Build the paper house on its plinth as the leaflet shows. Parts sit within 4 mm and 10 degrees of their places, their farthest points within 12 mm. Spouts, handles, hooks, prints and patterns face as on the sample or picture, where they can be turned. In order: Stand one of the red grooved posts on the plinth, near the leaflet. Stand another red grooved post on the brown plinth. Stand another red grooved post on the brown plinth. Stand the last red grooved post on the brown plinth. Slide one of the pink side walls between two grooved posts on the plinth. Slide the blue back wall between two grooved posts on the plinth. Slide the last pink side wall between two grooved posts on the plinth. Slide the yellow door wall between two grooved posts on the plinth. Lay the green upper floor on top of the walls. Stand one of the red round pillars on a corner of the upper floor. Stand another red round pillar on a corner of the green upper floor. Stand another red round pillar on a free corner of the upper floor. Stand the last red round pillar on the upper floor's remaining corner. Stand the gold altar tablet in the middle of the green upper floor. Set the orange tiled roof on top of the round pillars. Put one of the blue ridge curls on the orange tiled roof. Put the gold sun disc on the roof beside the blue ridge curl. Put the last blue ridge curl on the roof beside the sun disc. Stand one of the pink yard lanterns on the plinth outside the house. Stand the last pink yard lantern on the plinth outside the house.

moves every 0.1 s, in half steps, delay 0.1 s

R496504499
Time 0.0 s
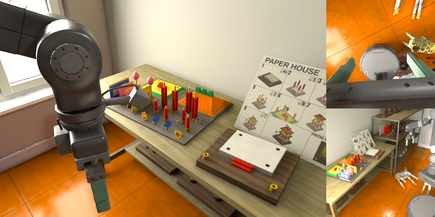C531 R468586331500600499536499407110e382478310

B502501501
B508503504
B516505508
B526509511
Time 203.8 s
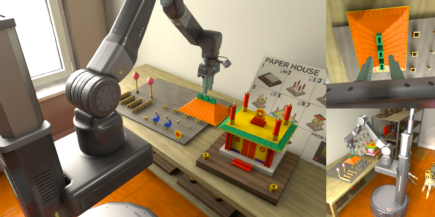C531 R547637511500600500435500424032e497510475

hold
R500498500
hold
hold
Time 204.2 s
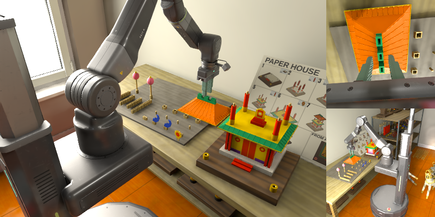C531 R547638511500600500435500424032e497510475

R499504498
R500512497
R500526497
R499532498499502498500
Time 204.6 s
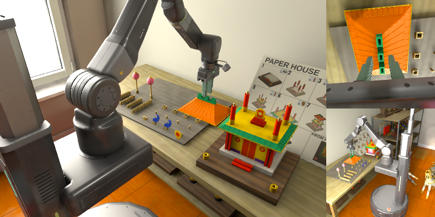C531 R547640511500600500435500424032e499512476

R499528498
R499518498500500500500
R499508498
R499502498
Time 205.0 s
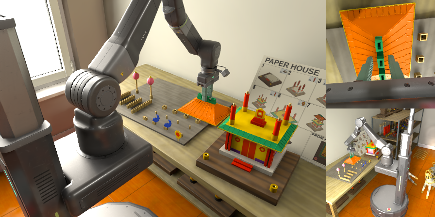C531 R547645511500600500434500425032e500514478

hold
R499500498500500500475
hold
R500498500
hold
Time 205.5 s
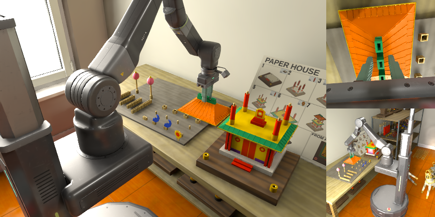C531 R547646511500600500434500425032e500515478

hold
hold
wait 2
R499486498
R499468498
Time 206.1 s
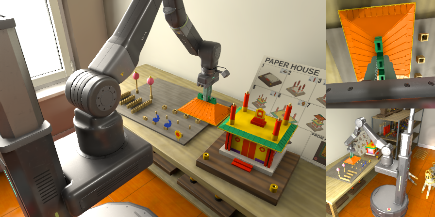C531 R547646511500600500434500425013e500514478

R499438498
R499414496
R502398489
R504392482
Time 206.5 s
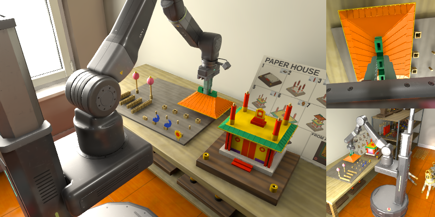C531 R547634511500600500434500425013e496508474

R508392474
R512394466
R516400454
R519406444
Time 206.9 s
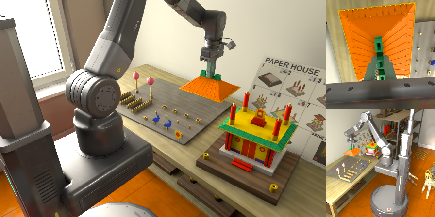C531 R550609504500600500434500425013e488495459

R521412435500498500500
R526420427
R527430418
R530438413
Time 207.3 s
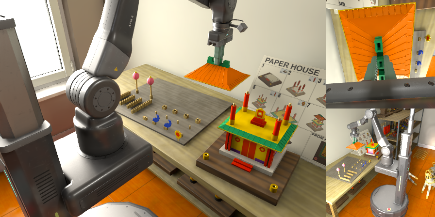C531 R554593492500600500435500424013e485489450

R531446408
R533456404
R533466399500498500500
R533474396
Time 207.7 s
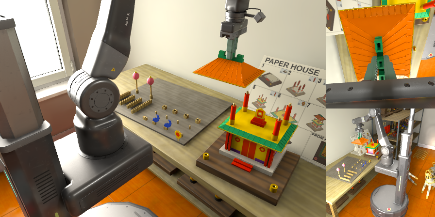C531 R561582473500600500435500424013e484485439

R533482396
R535490395
R535500395497498500500
R534510398
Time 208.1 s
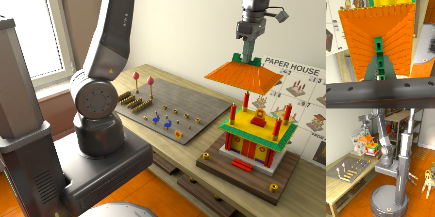C531 R570578448500600501436500423013e487484429

R531524408
R525534419
R517534448
R507528475
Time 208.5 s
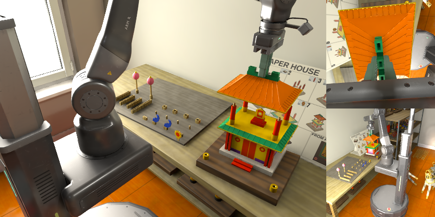C531 R576583431500600500436500423013e492486425

R500516493
hold
hold
hold
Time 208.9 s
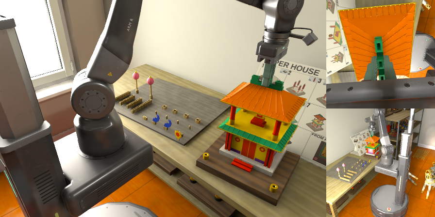C531 R577587428500600500436500423013e494487425

hold
hold
R497496502
hold
R496498501
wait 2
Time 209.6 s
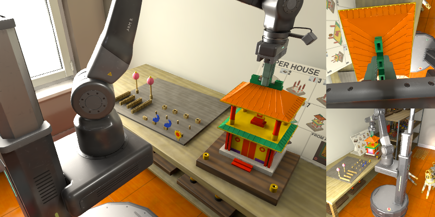C531 R576587428500600500436500423013e494487425

hold
R498502501
R498506501
R497508500
R497508500
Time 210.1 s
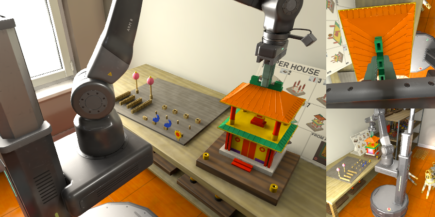C531 R577588428500600500436500423013e494487425

R497508500
R496508501
R498508501
R498508501
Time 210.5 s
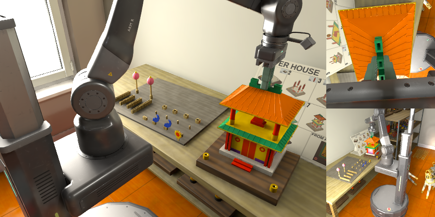C531 R576590428500600500436500423013e495488425

R498508501
R497508500500500497500
hold
hold
